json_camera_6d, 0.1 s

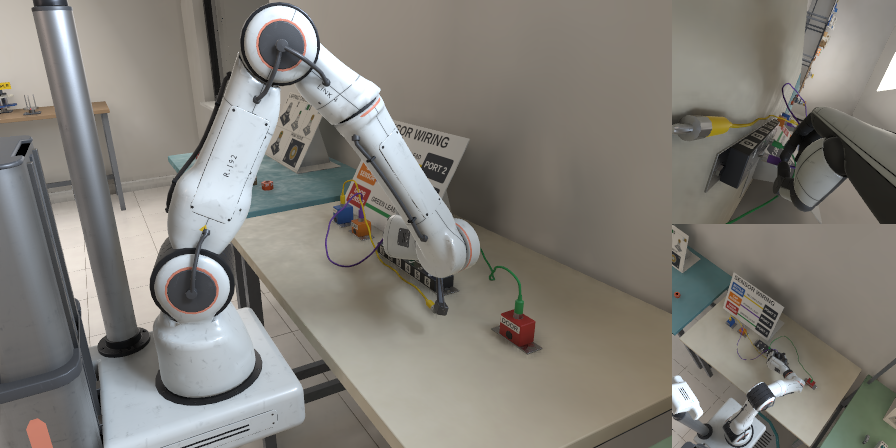R 202 43 1146, 52 1 85, -84 -14 52, 0, tips 23 53 155, 27 74 157, 9 62 99, -14 58 88, -30 56 80. Base. Camera 529, -4 -93 -35
{"arm": {"position": [0.202, 0.043, 1.146], "rotation": [-0.124, 0.990, 0.067, -0.842, -0.141, 0.520], "gripper": 0.000, "thumb": [0.023, 0.053, 0.155], "index": [0.027, 0.074, 0.157], "middle": [0.009, 0.062, 0.099], "ring": [-0.014, 0.058, 0.088], "little": [-0.030, 0.056, 0.080]}, "base": [0.000, 0.000, 0.000]}

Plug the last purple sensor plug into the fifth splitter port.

{"arm": {"position": [0.205, 0.048, 1.144], "rotation": [-0.125, 0.990, 0.066, -0.843, -0.141, 0.520], "gripper": 0.000, "thumb": [0.025, 0.057, 0.153], "index": [0.028, 0.070, 0.155], "middle": [0.009, 0.062, 0.100], "ring": [-0.014, 0.058, 0.088], "little": [-0.030, 0.056, 0.080]}, "base": [0.000, 0.000, 0.000]}
